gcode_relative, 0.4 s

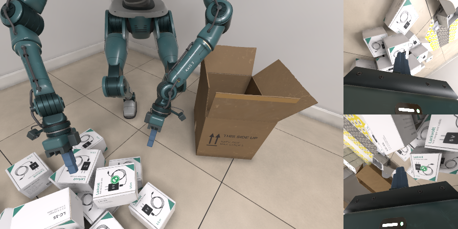R 590 -252 359, 53 14 -84, -84 0 -54, 0. L 510 -3 340, 42 -35 -84, 84 -21 50, 0. Camera 891 -6 860, -70 15 -70, 17 99 4

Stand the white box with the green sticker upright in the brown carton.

T1 G91 G1 X-0.4 Y0.1 Z-36.0
T2 G91 G1 X0.4 Y0.3 Z-36.7
